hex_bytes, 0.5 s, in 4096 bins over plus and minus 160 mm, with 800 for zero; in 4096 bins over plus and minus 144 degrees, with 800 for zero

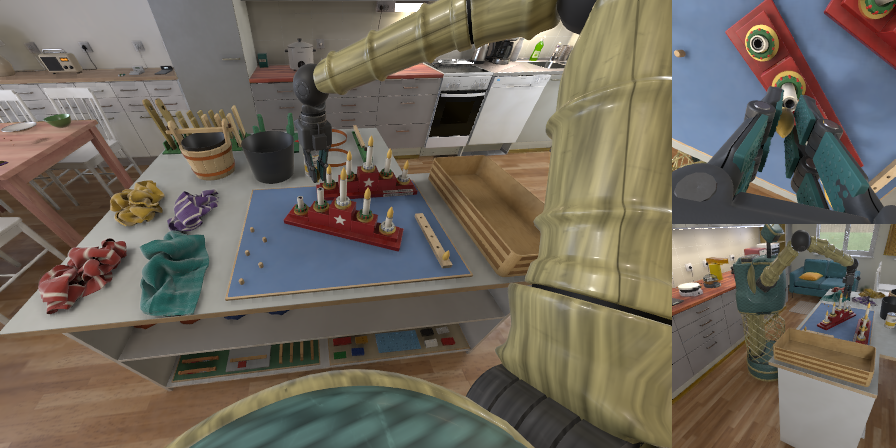R -57 377 628, 0 100 0, 93 0 37, 14. Base. Head -20 43. Camera 592, 0 68 73, 100 0 0

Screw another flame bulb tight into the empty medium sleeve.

7FA85492A8008006E8E81800800800800800
